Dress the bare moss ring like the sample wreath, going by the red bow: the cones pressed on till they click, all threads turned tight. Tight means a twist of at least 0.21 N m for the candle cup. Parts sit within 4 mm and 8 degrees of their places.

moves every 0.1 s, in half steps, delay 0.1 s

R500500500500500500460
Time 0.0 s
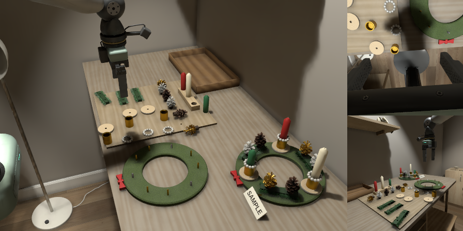C535 R462610448500600500534500406110e383528410

R493512508500500500460
R481534517500500500476
R470556529
R460572539
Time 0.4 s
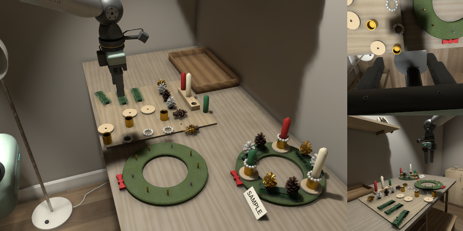C535 R459615450500600500534500406068e383528410

R455580544
R454582545
R453584543
R456586542
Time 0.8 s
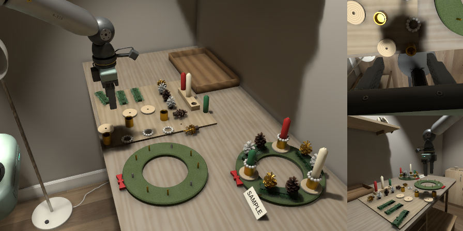C535 R449633460500600500534500406068e386529414

R459586541
R461586538
R471574527
R484556516
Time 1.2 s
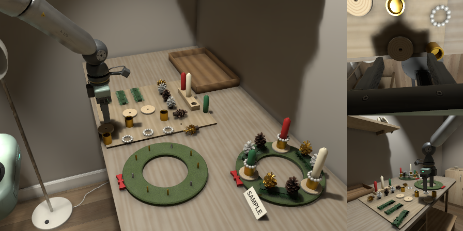C535 R441653469500600500534500406068e392532421

R492534507
hold
hold
hold
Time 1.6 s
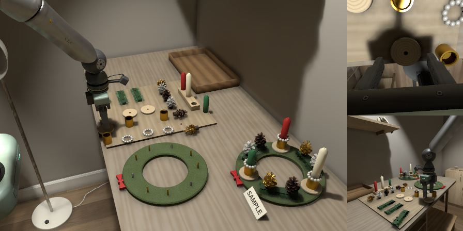C535 R439659470500600500534500406068e396535425

R500504500
R501526498
R503544499
R502540501
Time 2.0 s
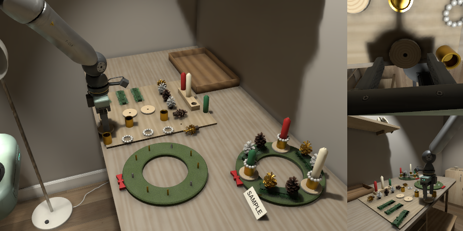C535 R439663470500600500534500406068e398536425

R500526500
R498512499
R500504500
hold
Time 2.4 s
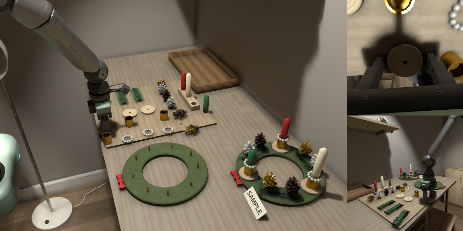C535 R439667470500600500534500406068e401538428

R500500500500500500482
hold
hold
hold
hold
R500500500500500500493
R500500500500500500504
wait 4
R500492500
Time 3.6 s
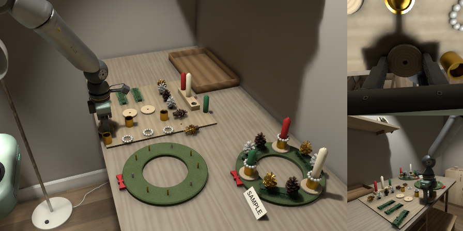C535 R439667470500600500534500406055e401538428

R501482498
R502468497
R505454491
R516438472
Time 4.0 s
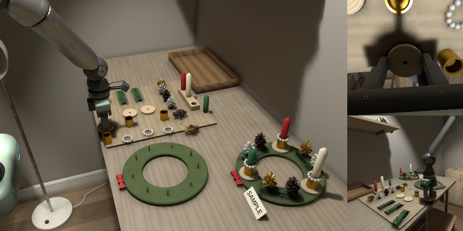C535 R439664470500600500534500406055e399536426

R527428451
R539438430
R546454418
R550472411
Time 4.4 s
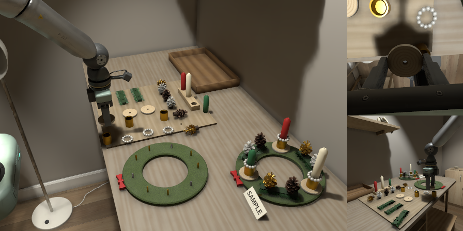C535 R445649459500600500534500406055e391531417

R551484407
R552496406
R552504406
R551514407
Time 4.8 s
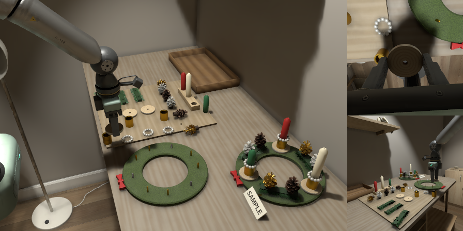C535 R456645439500600500534500406055e391530410

R550522409
R548534414
R543544423
R530546446
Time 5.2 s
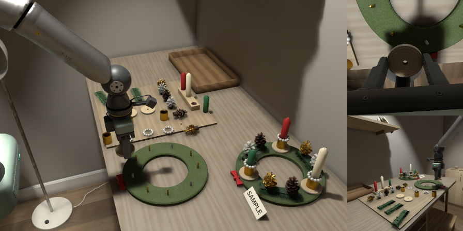C535 R467650419500600500534500406055e399533405

R516542472
R506532490
R501520498
R500510500
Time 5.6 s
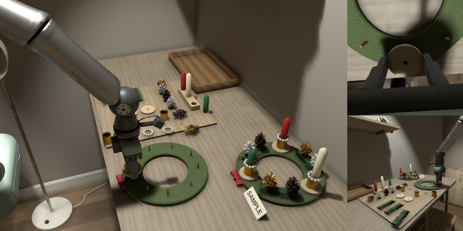C535 R471659411500600500534500406055e407537402

R499502502
hold
hold
R500502500
R500506500
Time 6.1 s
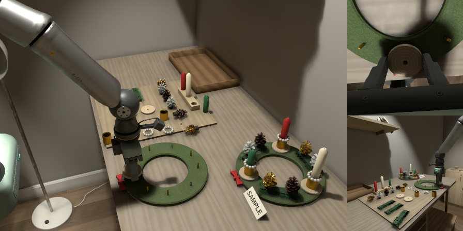C535 R471660411500600500534500406055e408538403

R500510500
R500514500
R500520500
R500524500
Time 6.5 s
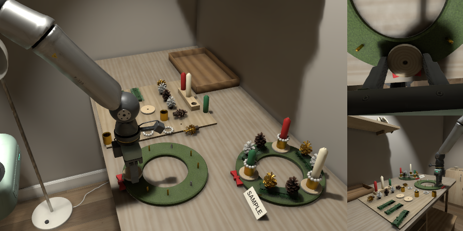C535 R471663411500600500534500406055e409538403

R500516500
hold
hold
hold
R500500500500500500510
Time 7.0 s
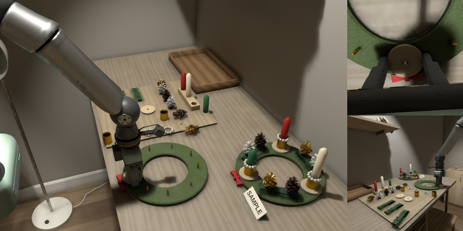C535 R471666411500600500534500406055e411540403

R500500500500500500509
hold
hold
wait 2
R500488500
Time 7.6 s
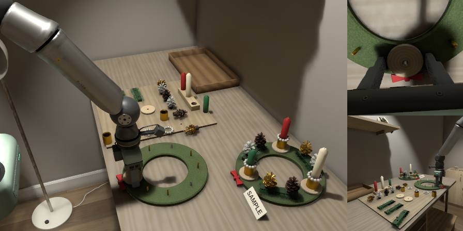C535 R471666411500600500534500406064e411540403

R499476502
R499464513
R502458529500502500504
R502458558500504500500
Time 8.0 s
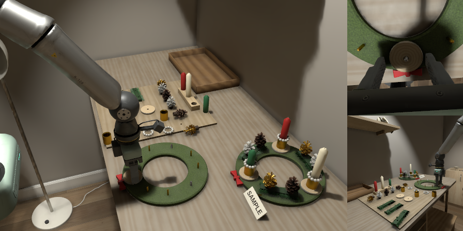C535 R471661412500600500534500406064e408538403

R502462588500506500500
R502470604500506500500
R503480607500506500500
R504488608500508500500
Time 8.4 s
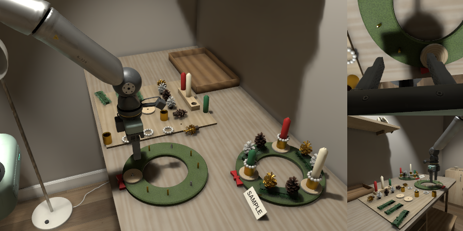C535 R472653429500600500531500405068e405536410

R503492609500508500500e516514537
R503496609502506501500e518518537
R504498608502508501500
R503502609500508500500
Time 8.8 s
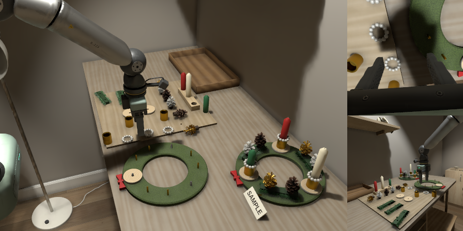C535 R473651453500600500525500403068e408539419

R503506609501506498500
R503510609501506498500
R503512607500508500500
R504518605500508500500
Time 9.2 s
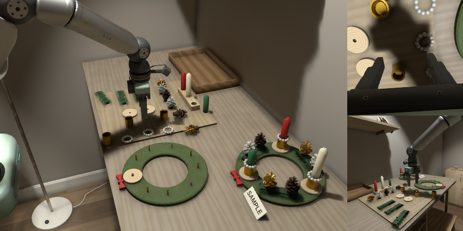C535 R474651475500600500520500402068e412546431

R503524598501506498500
R502528574501504498500
R501528544
R501518519502502501500
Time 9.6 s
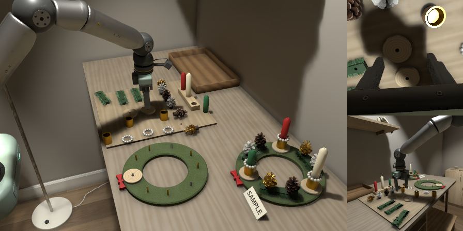C535 R474657499500600499515499401068e416556444

hold
hold
R501522498
R501544498501498498500
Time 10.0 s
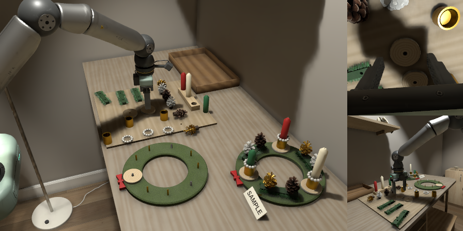C535 R475659501500600500514500401068e417558446

R500542500
R500526500
hold
R500504500
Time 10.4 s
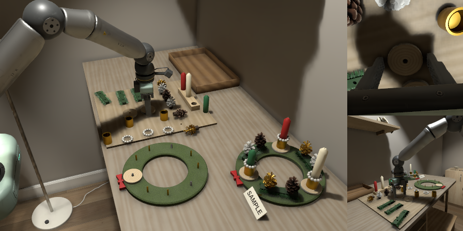C535 R475667501501600500515500401068e419561447

R498500499500500500482
hold
hold
hold
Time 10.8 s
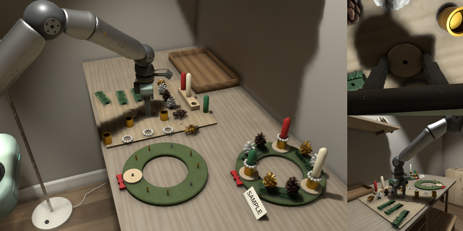C535 R474667501501600500515500401054e419561447

hold
R500498500500500500495
hold
R500500500
hold
R500500500
R500492500
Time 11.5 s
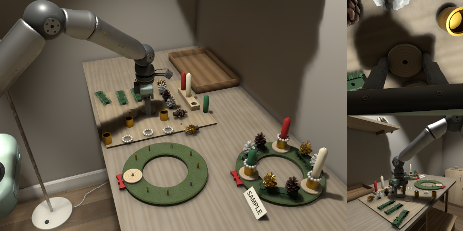C535 R475667501501600500515500401054e419561447

R500484500
R504470493
R510460483
R520452456
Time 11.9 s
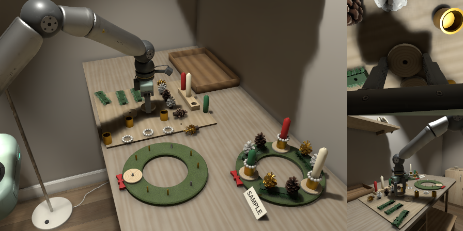C535 R475662500501600500515500401054e418559446

R530452430
R540460412
R541474406
R543484402
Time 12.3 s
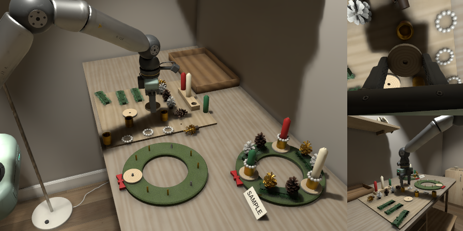C535 R482653484501600501515500401054e417553437

R543490402
R544498403
R544504403
R542514404
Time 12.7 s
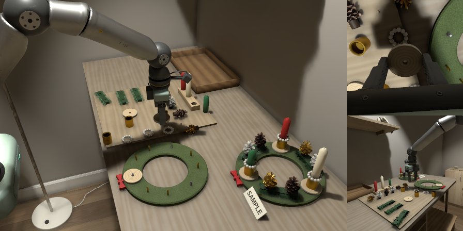C535 R492651462501600501515500401054e420550426

R538522411
R529528436
R518530464
R508526486
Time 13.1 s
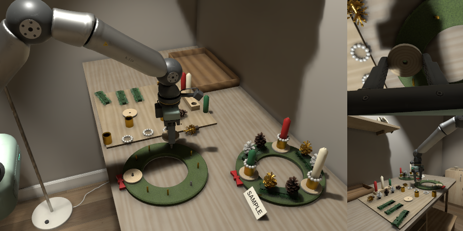C535 R499657445500600501515501401054e424552419

R501520494
hold
hold
hold
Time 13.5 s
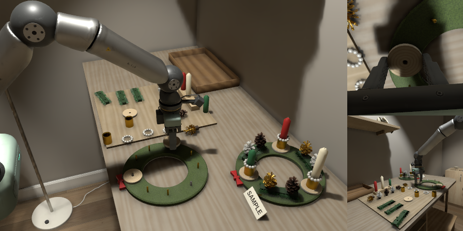C535 R499660444501600500515500401054e426554418

R499504502
R498508503
R499512502
R500514500
R500520500
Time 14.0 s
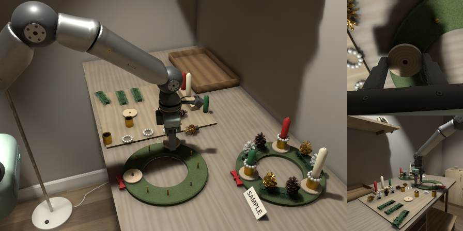C535 R499662444501600500515500401054e427554419

R500522500
R500514500
hold
R500500500
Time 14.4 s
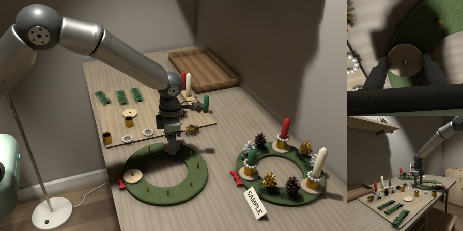C535 R499666444501600500515500401054e428556419

hold
R500500500500500500510
hold
hold
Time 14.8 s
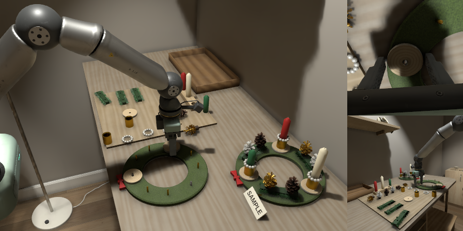C535 R499666444501600500515500401064e428556419

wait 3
R500492500
R499482502500500500504
R490472510500496500500
R480466523500492500500e481480497
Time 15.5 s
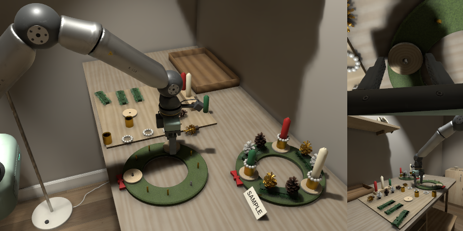C535 R499664444501600500515500401066e427555419

R462464548500484500500
R444470567500476500500
R435476580500472500500
R432482581500472500500
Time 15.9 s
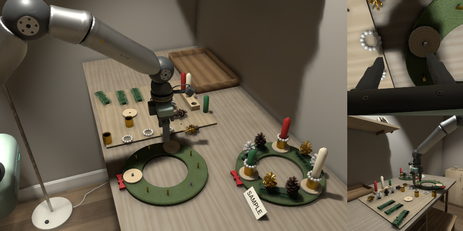C535 R491656454501600501527500404068e421550420

R431488583500470500500
R431492583499470502500
R431498583499470502500
R433502584500470500500
